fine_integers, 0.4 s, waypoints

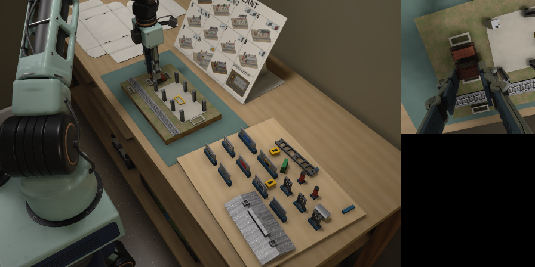R 453 440 71, 0 1 -100, -2 -100 -1, 33. Base. Camera 22 -524 871, 37 58 -73, 83 -55 -2
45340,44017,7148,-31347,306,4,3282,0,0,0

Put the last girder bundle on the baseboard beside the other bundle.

45364,44001,6786,-31366,306,-24,0,-4,-1,0
